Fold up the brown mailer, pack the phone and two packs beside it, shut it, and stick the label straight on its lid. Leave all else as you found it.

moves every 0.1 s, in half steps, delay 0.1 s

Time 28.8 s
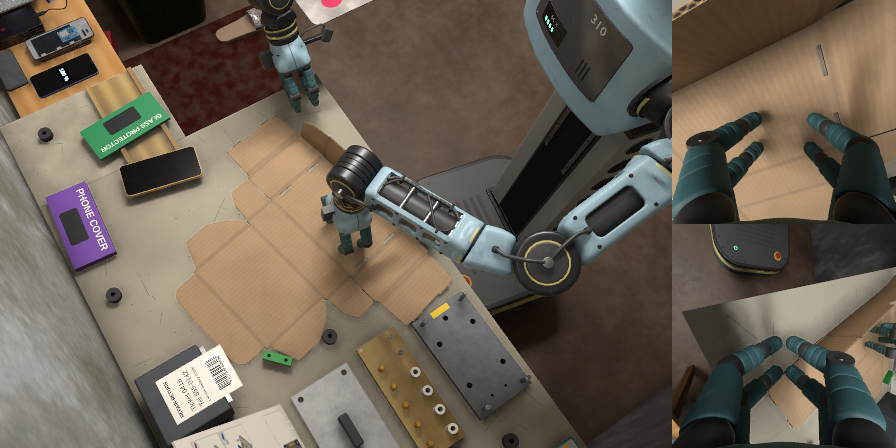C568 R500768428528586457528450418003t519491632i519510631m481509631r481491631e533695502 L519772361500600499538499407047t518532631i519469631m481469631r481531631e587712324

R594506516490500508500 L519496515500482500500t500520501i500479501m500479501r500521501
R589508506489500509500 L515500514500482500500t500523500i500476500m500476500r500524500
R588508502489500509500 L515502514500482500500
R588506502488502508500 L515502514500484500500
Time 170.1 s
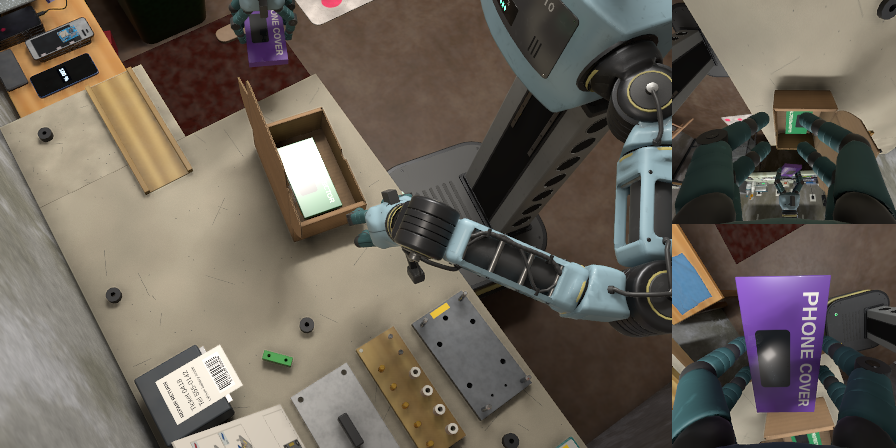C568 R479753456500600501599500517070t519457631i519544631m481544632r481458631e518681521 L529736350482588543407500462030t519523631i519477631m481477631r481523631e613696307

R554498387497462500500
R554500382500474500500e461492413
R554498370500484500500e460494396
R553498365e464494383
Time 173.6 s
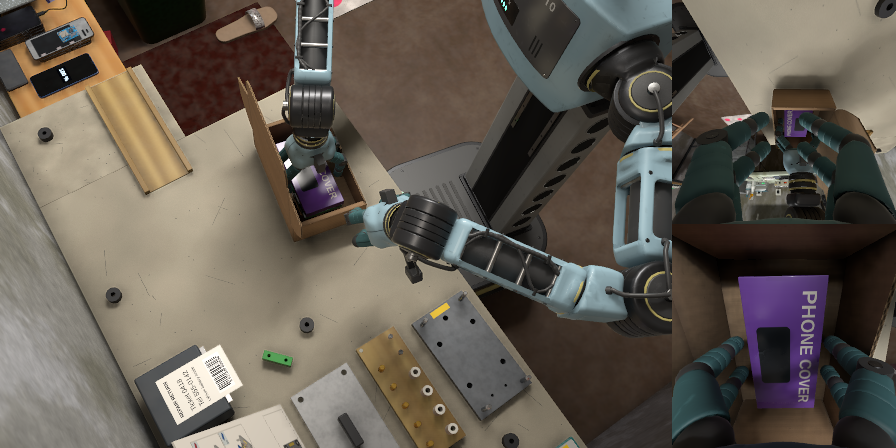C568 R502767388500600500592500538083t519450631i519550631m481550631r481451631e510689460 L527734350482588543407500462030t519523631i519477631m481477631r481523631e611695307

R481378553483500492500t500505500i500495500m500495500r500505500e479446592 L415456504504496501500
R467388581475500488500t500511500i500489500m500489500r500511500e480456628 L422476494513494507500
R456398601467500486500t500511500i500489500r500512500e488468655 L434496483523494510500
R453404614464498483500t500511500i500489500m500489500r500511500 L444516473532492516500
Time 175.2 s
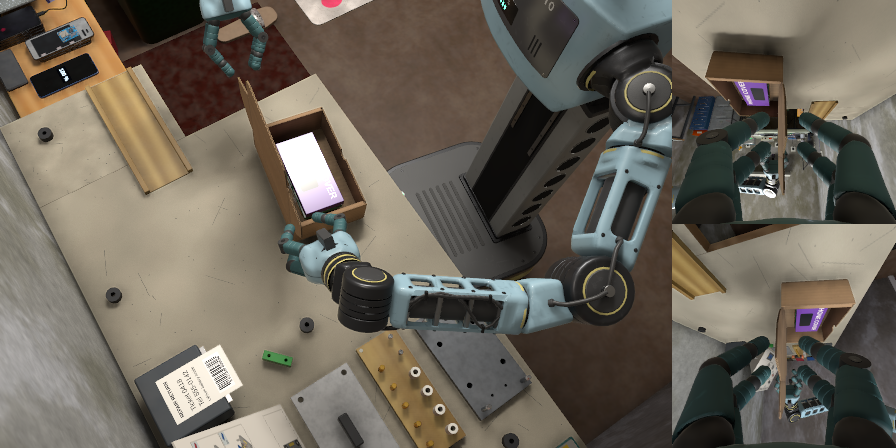C568 R470733421524569431595500533030t519477631i519523631m481523632r481477631e513690512 L501734342467567566411500455030t519523631i519477631m481477631r481523631e596703312

R500500500497502500500
hold
hold
hold
hold
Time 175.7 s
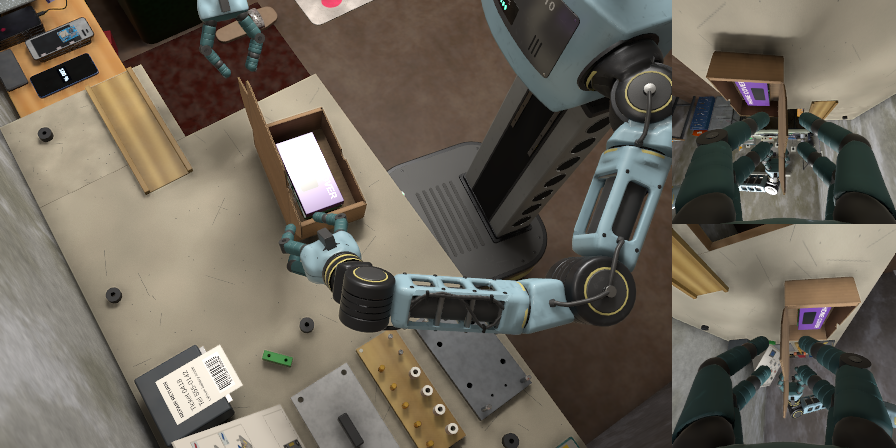C568 R469734421523567430595500531030t519477631i519523631m481523632r481477631e513692512 L502734342467567566411500455030t519523631i519477631m481477631r481523631e597703312

L503498503
hold
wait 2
R509516481t500505500i500494500m500494500r500506500 L492516520t500496500i500505500m500504500r500495500
R514534461 L483534536500502500500
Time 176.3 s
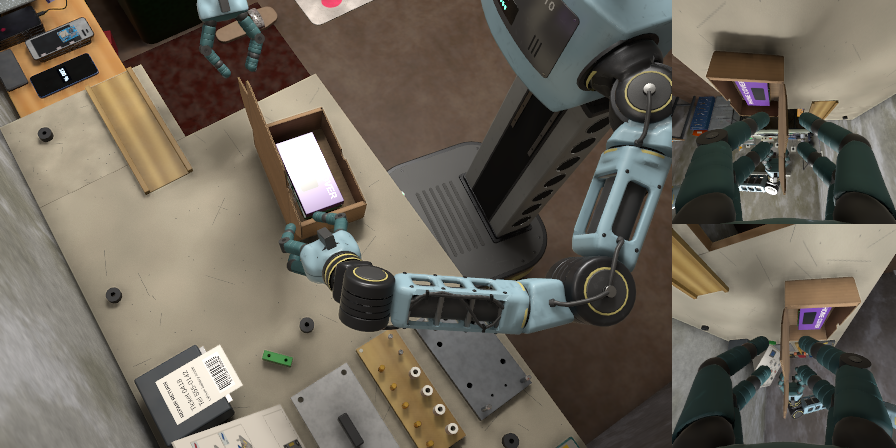C568 R469734421523567430595500531030t519477631i519523631m481523632r481477631e513692512 L502734343467567566411500455030t519523631i519477631m481477631r481523631e597703312

R519548450t500505500i500494500m500494500r500506500 L477546549t500496500i500505500m500504500r500495500
R516548450t500505500i500494500m500494500r500506500 L477546546t500496500i500505500m500504500r500495500e474516517
R513532465t500505500i500494500m500494500r500506500 L485532535t500496500i500505500m500504500r500495500
R509518481t500505500i500494500m500494500r500506500 Lt500496500i500505500m500504500r500495500
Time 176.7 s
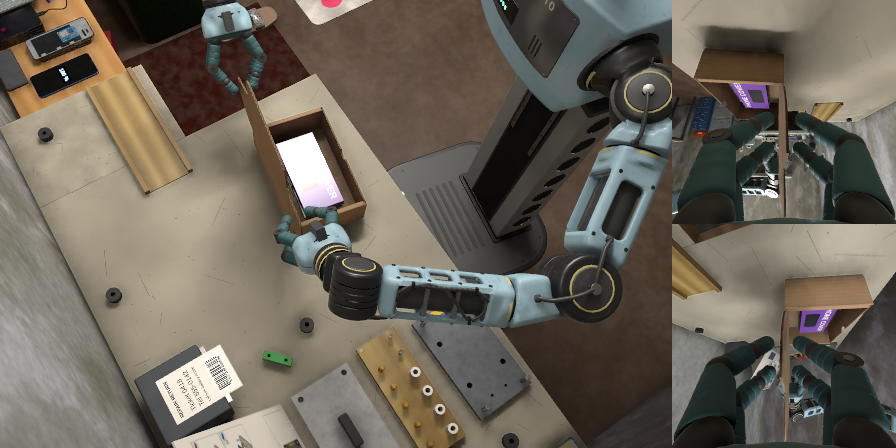C568 R471740414524567430595500532017t519483631i519516631m481516632r481484631e511694508 L498740348467567567410500456020t519518631i519483631m481481631r481518631e593706314

Rt500505500i500494500m500494500r500506500 L500504508t500496500i500505500m500504500r500495500
Rt500505500i500494500m500494500r500506500 Lt500496500i500505500m500504500r500495500
Rt500505500i500494500m500494500r500506500 Lt500496500i500505500m500504500r500495500
Rt500506500i500495500m500495500r500505500 Lt500496500i500505500m500504500r500495500
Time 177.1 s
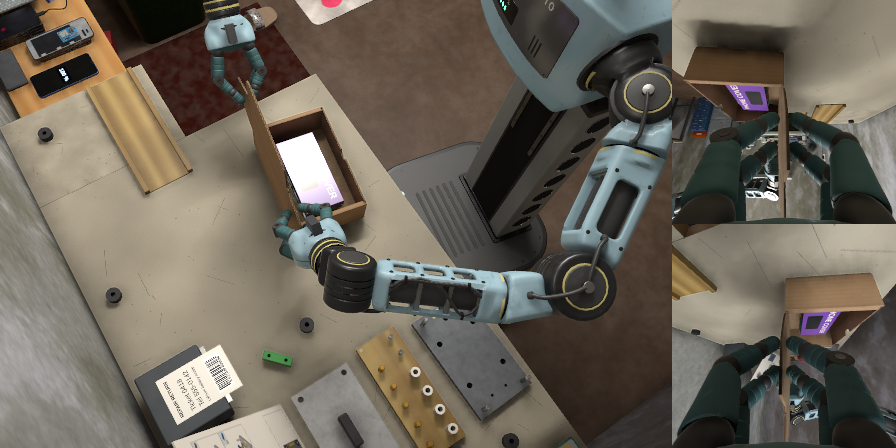C568 R472742412523567430595500532004t519489631i519509631m481509632r481491631e511695507 L497742351467567567410500456009t519513631i519488631m481486631r481512631e592707315

Rt500506497i500492496m500490495r500509496 Lt500496500i500505500m500504500r500495500
R504498501500502500500t500516490i500475484m500473483r500525484 L503500500500498500500t500496500i500505500m500504500r500501500
R507498501500506500500t500525483i500463470m500461469r500537470 L507500504500490500500t500498500i500501499m500504500
R512498505500512500500t500527481i500461466m500459465r500540466 L512500505500478500500t500501500i500500499m500504500
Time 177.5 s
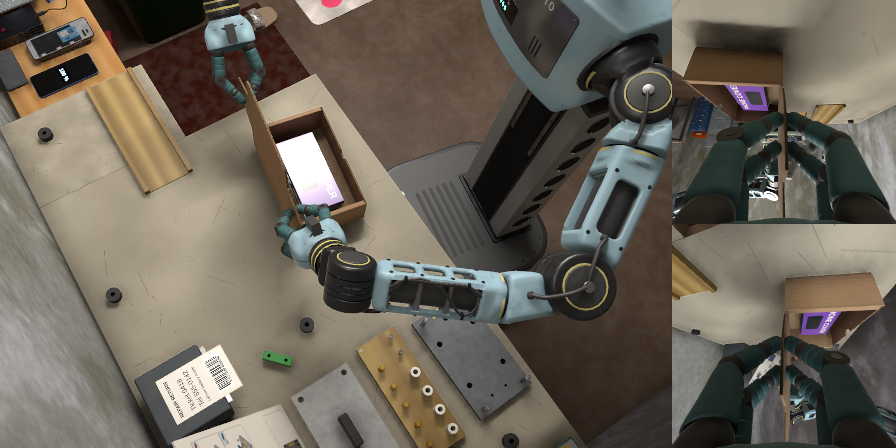C568 R472742412523567430595500531000t519492631i519506631m481507632r481493631e511696507 L497742351467567567410500456000t519509631i519492632m481491631r481509632e592707315

R514498505500524500500e513488533 L516500509500466500500t500494498i500510496m500507497r500491497
R519498506500536500500t500526482e516484542 L517498511500458500500t500482491i500527485m500523487r500474486
R520498505500544500500e521478549 L516498512500454500500t500473483i500537472m500535473r500462472
R521498503500548500500 L516498512500452500500t500471480i500539467m500538468r500461468
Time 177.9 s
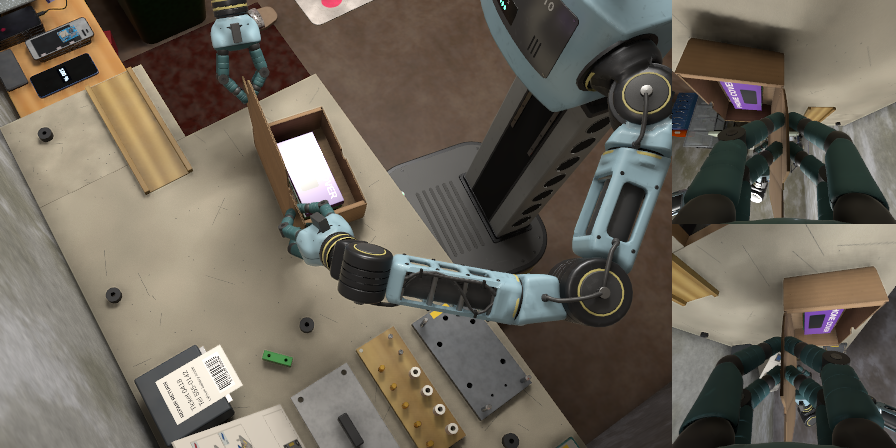C568 R473742412516567428598500521000t519493630i519505630m481506631r481494631e513694511 L499742352458567561418500443000t519509631i519495631m481493631r481507631e599706312

R521498503500550500500 L516498515501450501500
R523498502500552500500 L516498515501450501500
R523498499500552500500 L515498516501450501500
R521498498500552500500 L514498518500452500500t500472481
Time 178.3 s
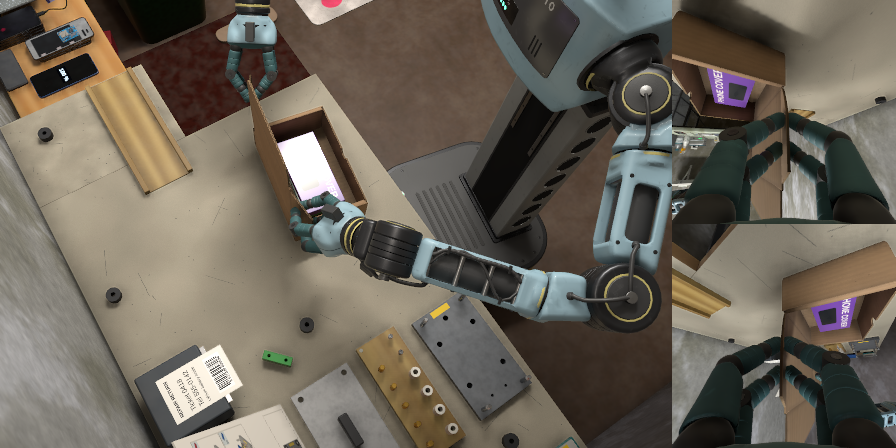C568 R476742413496567426600500495000t519493630i519505630m481506631r481494631e516690519 L500742353443567547436499423000t519508630i519496630m481494630r481506630e607704310

R522498496499550499500 L511498518500452500500
R522498493499550499500 L511498518501452501500
R525498493499550501500 L511500521501450501500
R525500493497552503500 L512500522502450504500
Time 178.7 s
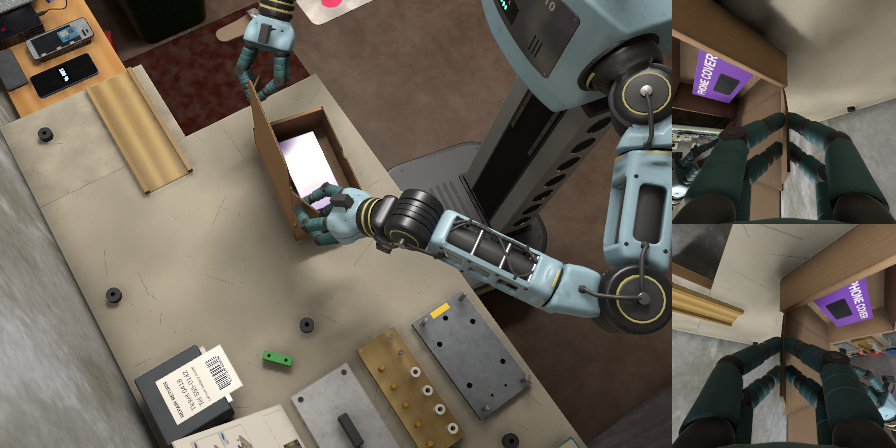C568 R479742413476567430595500468000t519493630i519505630m481506631r481494631e517687521 L502742355433568531458499409000t519508630i519496630m481494630r481506630e610703309

R527502492496552507500e491522483 L514502523500450506500
R525502490495554509500 L512502525499450510500
R524504489492552512500 L512504525498450514500
R524504489489552512500 L510504525499450516500e470546524
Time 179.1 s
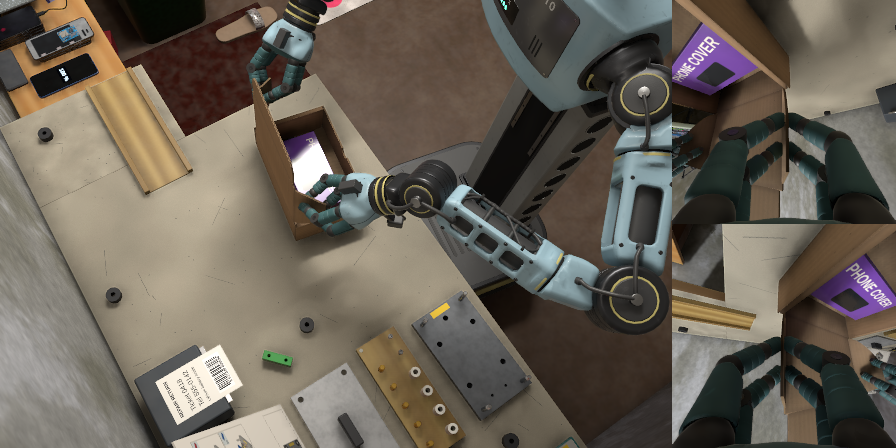C568 R482743412456566438583502444000t519493630i519505630m481506631r481494631e517690520 L504742358426566512483498401000t519508630i519496630m481494630r481506630e609707310

R522504488489552512500 L510506525499450516500e462548530
R522504488489552512500 L507506525499450516500
R522504485489552512500 L507506525501450517500
R522506485486552512500 L507506525501450517500
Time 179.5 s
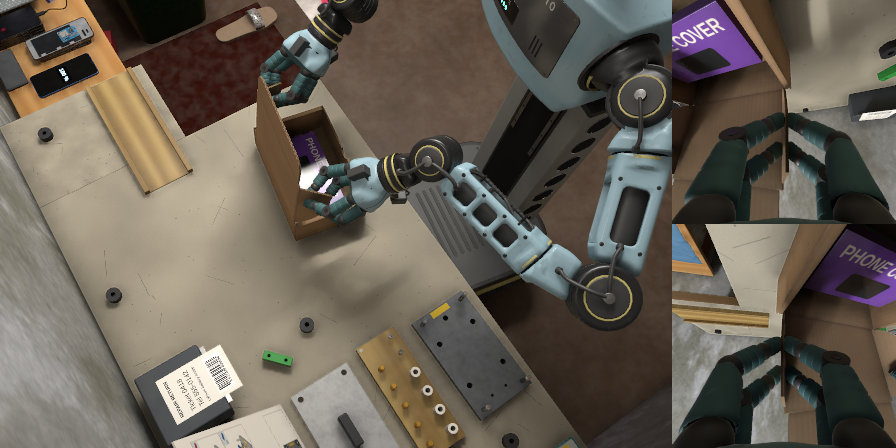C568 R485743411437560450564503423000t519493630i519505630m481506631r481494631e514696513 L505743361420560490510497401000t519508630i519496630m481494630r481506630e604714314

R522506485486552512500t500526483i500462467r500539465 L505506527502450518500
R521508486485550513500 L507508525501452520500
R522512493484536521500 L511514521497466527500
R524518500484522529500e502540453 L516520518492480533500
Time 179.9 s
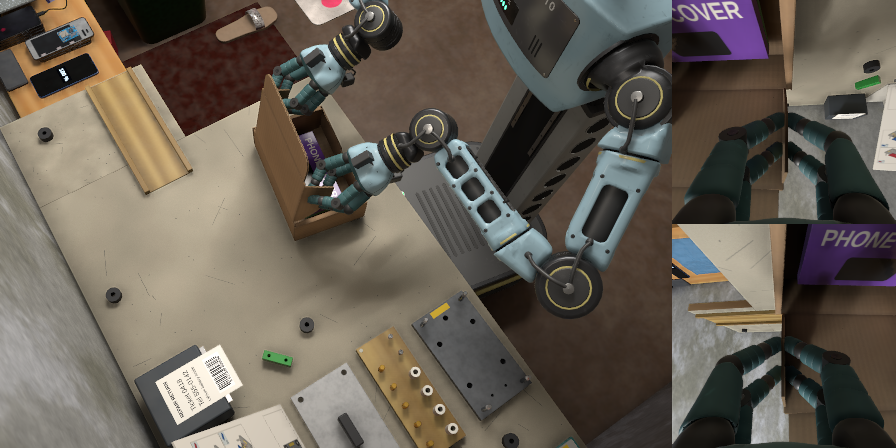C568 R487744409422552466540500408000t519493630i519505630m481506631r481494631e511703501 L506744364421552469536500407000t519507630i519495630m481494630r481506630e597723321

R527524506485508537500 L522524515486492539500
R529526507483502542500 L526528513482498540500
R526530507483500542500 L525532512481500542500
R523532507483500542500 L523534510481500542500
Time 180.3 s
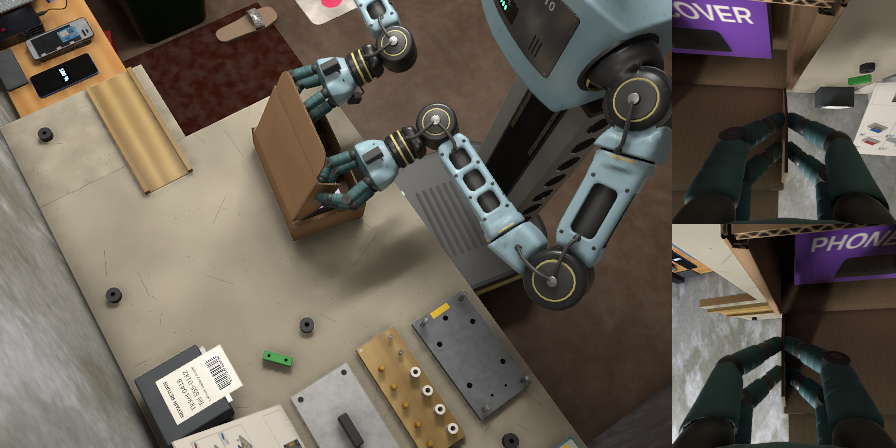C568 R491747410411535469532497405000t519493630i519505630m481506631r481494631e511709495 L508746366416535460544503410000t519507630i519495630m481494630r481506630e598728325

R522534506485500543500 L520536510482500543500
R519532506486500542500t500520489i500469478m500468476r500533476 L520534510482500540500
R516524504490500532500t500507497i500488494m500488494r500513494 L515526508487502529500
R511514502494500519500t500499500i500501500m500501500r500499500
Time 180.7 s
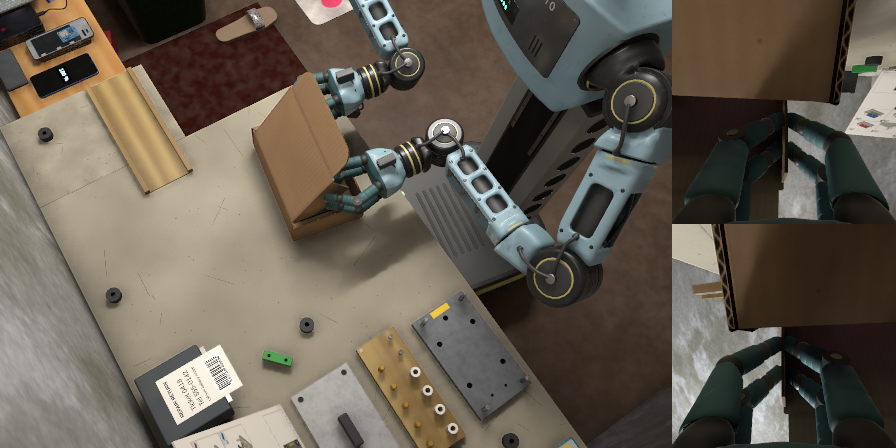C568 R493751411406511467533495406000t519493630i519505630m481506631r481494631e514716492 L511751367410511457544505410000t519507630i519495630m481494630r481506630e602732327

Rt500497500i500503500m500503500r500497500 L504508504
Rt500496500i500505500m500505500r500496500 L503504503497500503500
Rt500488500i500513500m500514500r500488499
Rt500487500m500512500r500488498
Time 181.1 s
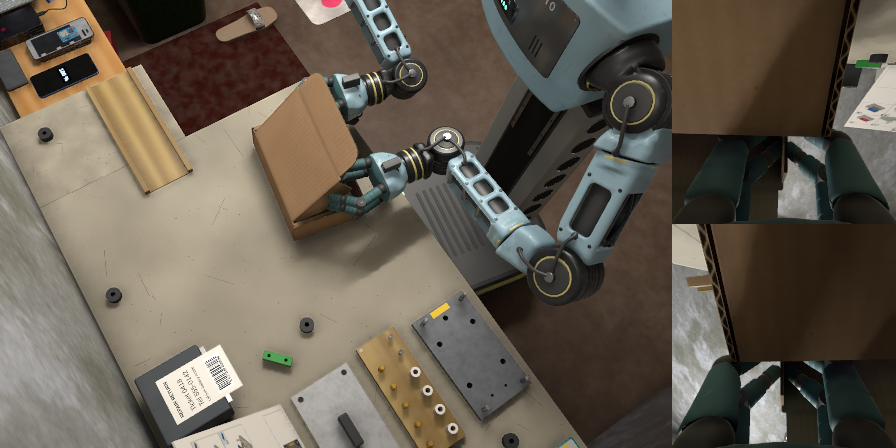C568 R495753411406503467533495406004t519489630i519508631m481509631r481489632e515719491 L512752367409503458542505410000t519507630i519495630m481494630r481506630e603733328

Rt500488500i500508500m500508500r500491499
Rt500497500r500498500 L501502501
Rt500503500
hold
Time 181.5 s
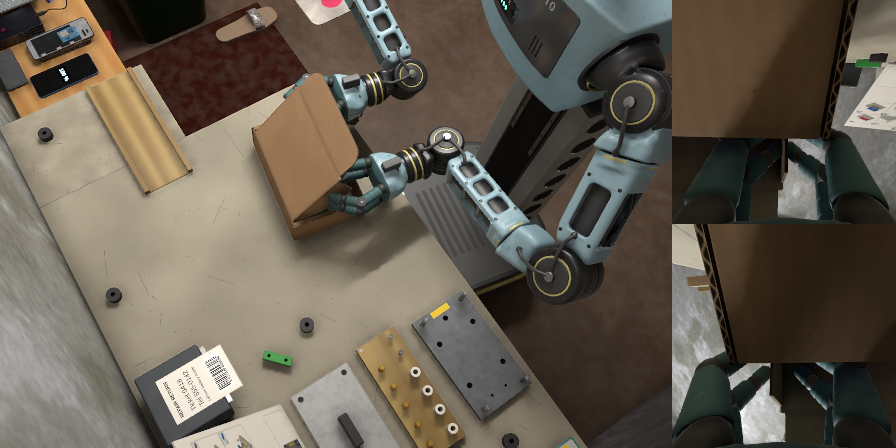C568 R495753411406503467533495406028t519475631i519519631m481520631r481478631e515719490 L512752367410503458543505410000t519507630i519495630m481494630r481506630e602734328

Rr500501500
hold
hold
R507498504 Lt500473482i500539466
R545498519501498501500e514518518
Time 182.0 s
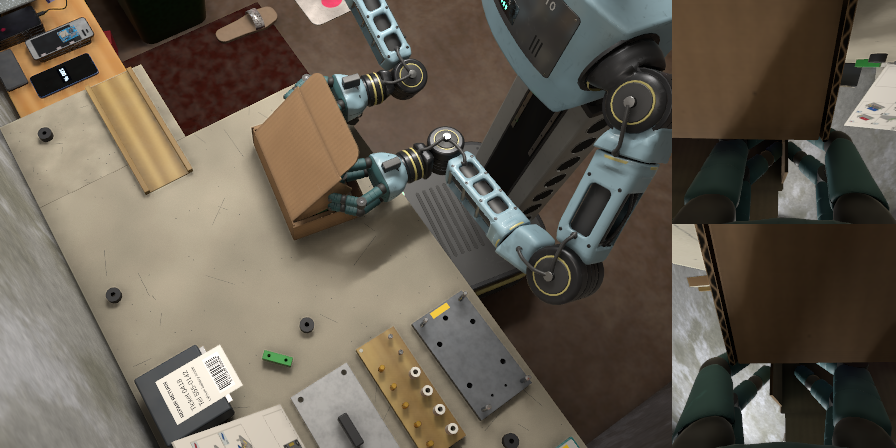C568 R495753411406503467533495406024t519479631i519520631m481520631r481479631e515719490 L512753367410503457543505410000t519507630i519495630m481494630r481506630e602734329

R581496539504496501500e530540541
R582484567504494501500e545540582 Le493496499
R553472587504494501500t500504501i500495500m500495500r500505500e548520614
R505466583511492499500e531478623
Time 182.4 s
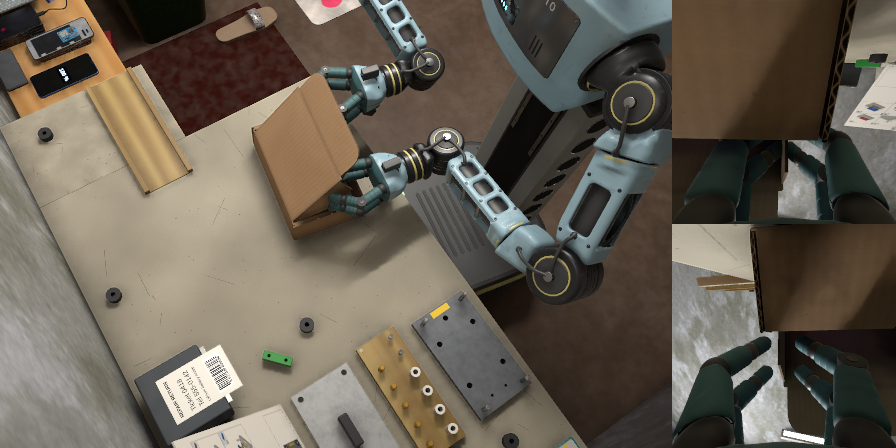C568 R505752417406504465535497406024t519480631i519520631m481520631r481480631e519723495 L512753367410503457543505410000t518507630i519495630m481494630r481506630e602734328

R463470567520486496500t500504500m500495500r500505500
R432476541531480493500t500504498i500495498m500494498r500505498
R417482522538476491500t500512495i500483493m500482492r500517493
R411484511539474490500t500504499i500494498m500493498r500506498
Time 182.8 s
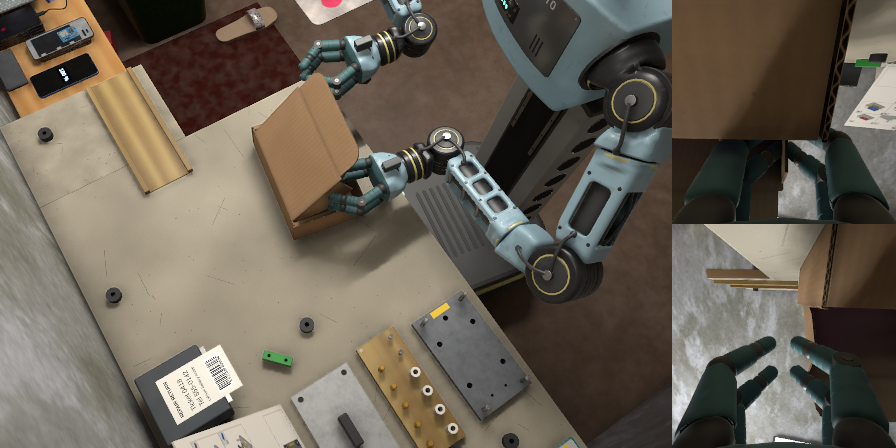C568 R499748427410510458542507410011t519485630i519513630m481513630r481486630e522717514 L512753368410503457543504410000t518507630i519495630m481494630r481506630e602733328

R410484507541472488500t500509497i500487494m500486494r500514494
R411484505542472487500t500495503i500508504m500508504r500493504
R415480504542470487500r500493503
R429472495542470487500m500508503
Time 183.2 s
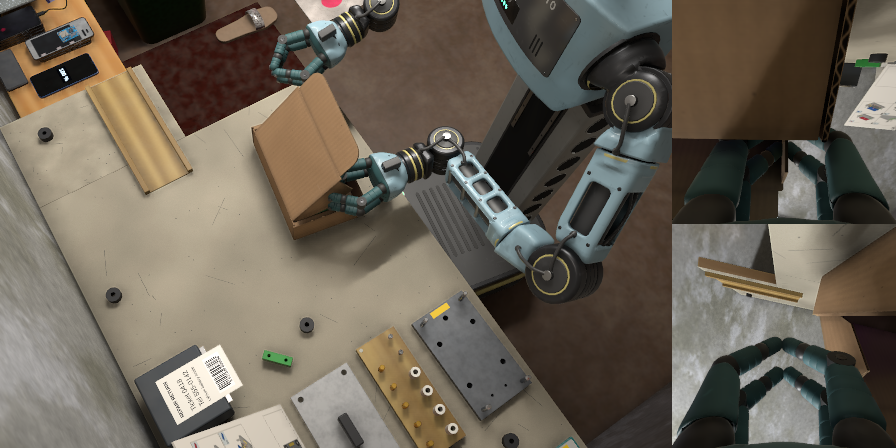C568 R485746427418526450556523420002t519489630i519508629m481508629r481491629e522704524 L512753368410503457543504410000t518507630i519495630m481494630r481506630e602733328

R448462485542470487500
R470450470541472488500
R492440458541472488500e474436479
R506432449542472487500
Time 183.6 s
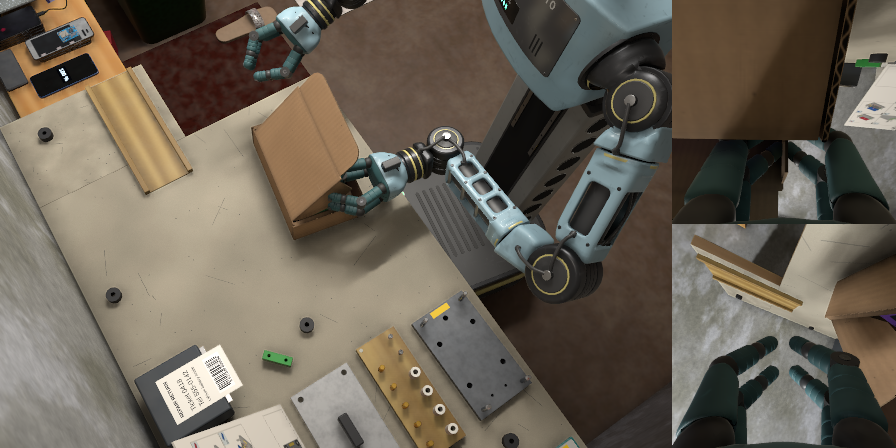C568 R477741425428543445569535437011t519486631i519513631m481514631r481486631e523694527 L512753368410503457543504410000t518507630i519495630m481494630r481506630e602733328

R515430446542470487500
R517428445543470488500
R520430445543470488500
R526434445543470488500
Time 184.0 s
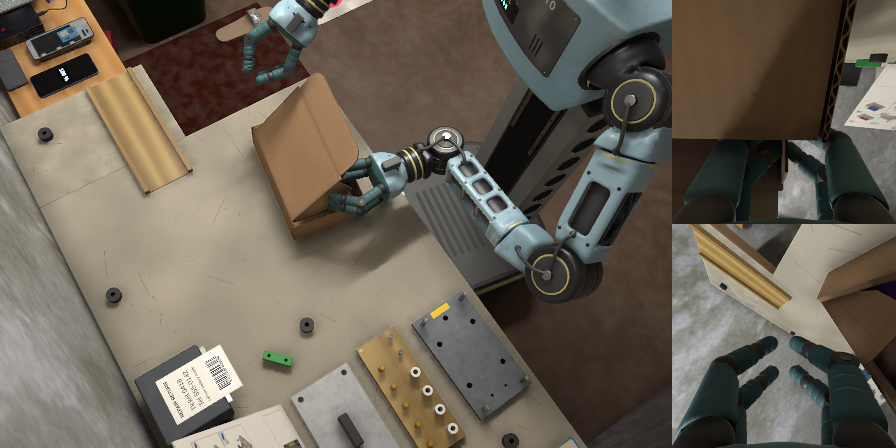C568 R478730416440559447580543458011t519486631i519513631m481514631r481486631e517683521 L512753368410503457543504410000t518507630i519495630m481494630r481506630e602733328

R534442445543470485500
R550454445543472485500
R559466451540472485500
R549480464531480490500
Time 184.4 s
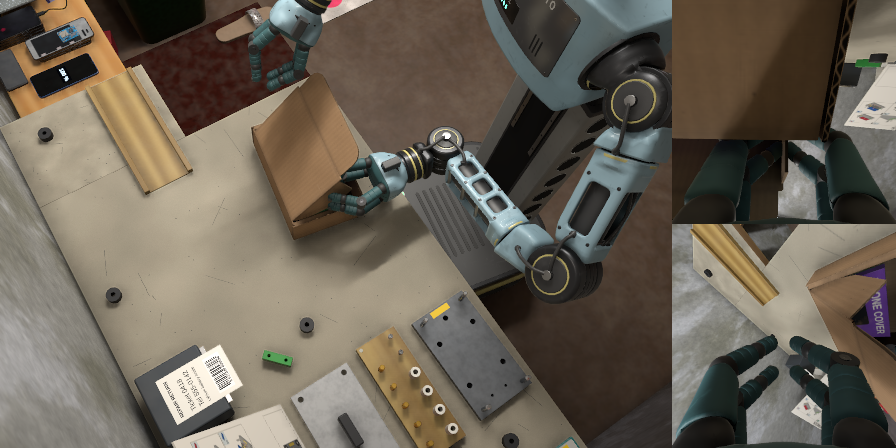C568 R484722408452575454588544481011t519486631i519513631m481514631r481486631e513672511 L512753368410503457543504410000t518507630i519495630m481494630r481506630e602733328

R532490480
hold
hold
hold
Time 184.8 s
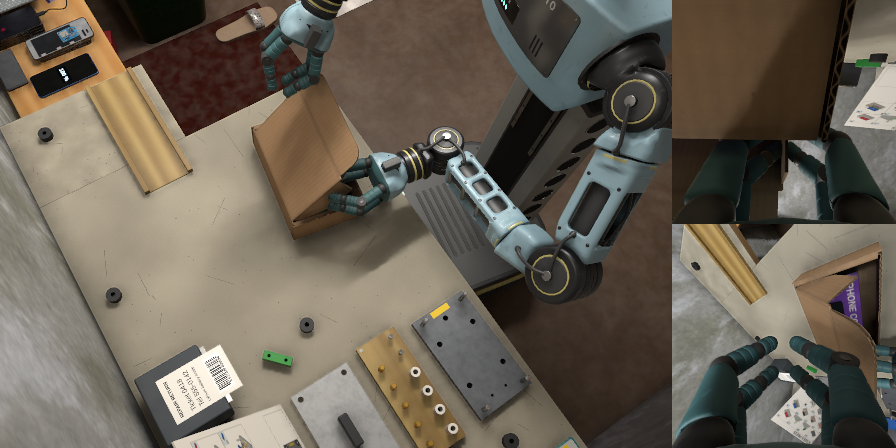C568 R489720405458581459590543492011t519486631i519513631m481514631r481486631e511668503 L512753368410503457543504410000t518507630i519495630m481494630r481506630e602733328

hold
hold
hold
R500500500
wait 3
R526496486511490497500
R553494472525482493500e495470444
R576492458536474490500
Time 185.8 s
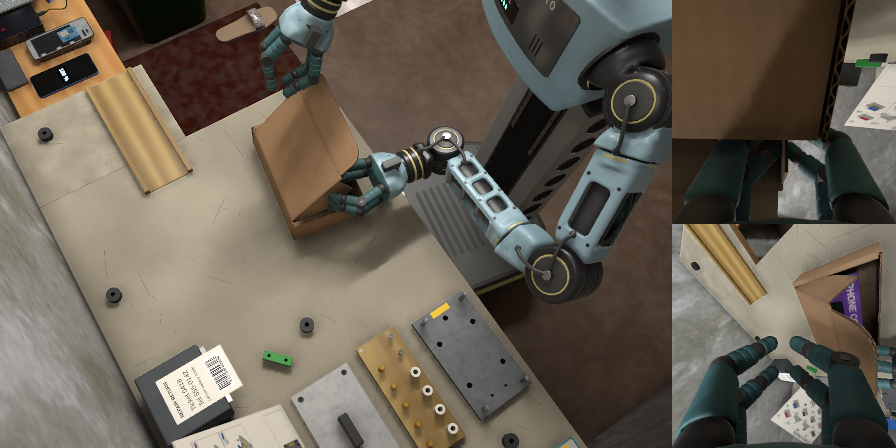C568 R489721404458581459590543493011t519486631i519513631m481514631r481486631e511668503 L512753368410503457543504410000t518507630i519495630m481494630r481506630e602733328

R584492452542472490500 L501500499
R587494449543472488500
R588494451542472487500
R588494451542472487500
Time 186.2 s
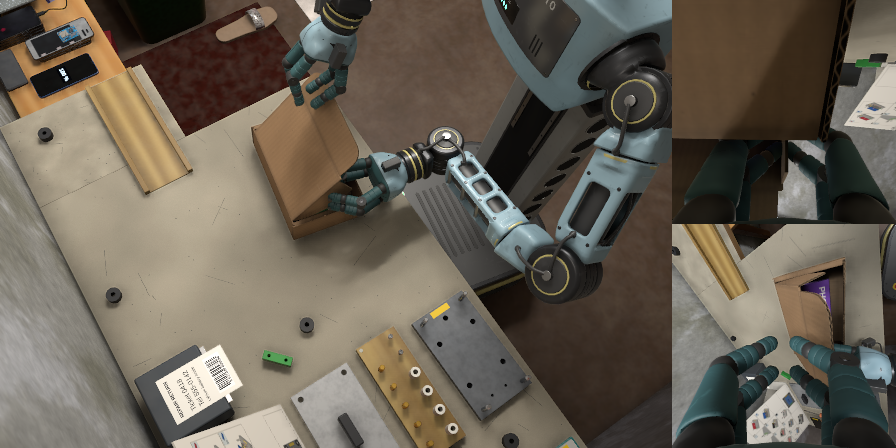C568 R501720398467590472592537514011t519486631i519513631m481514631r481486631e510662489 L512753368410503457543504410000t518507630i519495630m481494630r481506630e602733328

R583494454539472487500
R561496466529480492500
R536498481
hold
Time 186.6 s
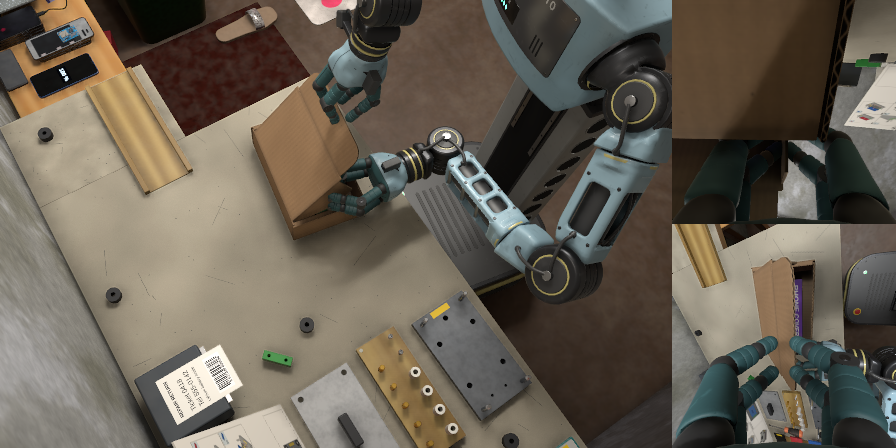C568 R514719391476596488590526534011t519486631i519513631m481514631r481486631e512659472 L512753367410503457543504410000t518507630i519495630m481494630r481506630e602733328

R506498500501498499500
hold
hold
hold
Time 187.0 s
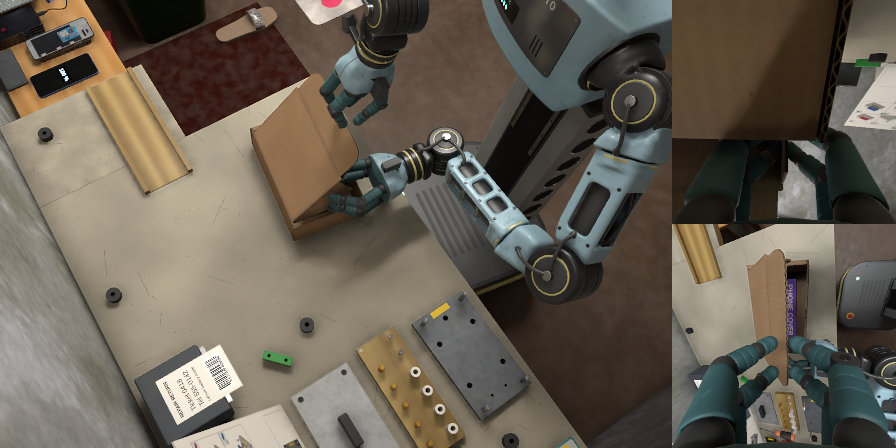C568 R516719390478597491590524537011t519486631i519513631m481514631r481486631e513659470 L512753367410503457543504410000t518507630i519495630m481494630r481506630e602733328

R497524506500498500500e499504504
R496548510500496500500
R509562517
R525562520
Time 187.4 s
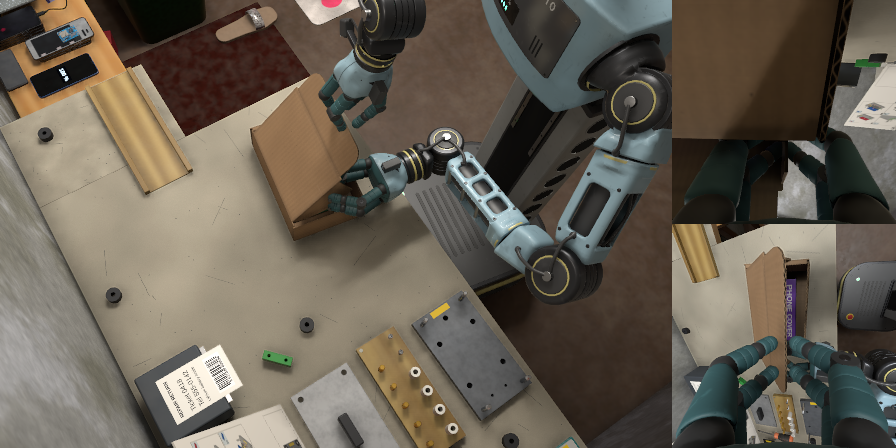C568 R516723391478597491589524538011t519486631i519513631m481514631r481486631e513660470 L512753367410503457543504410000t518508630i519496630m481494630r481506630e602733328

R532560518
R529562516 Li499539465m499537468r499462468
R516564509
R504560504
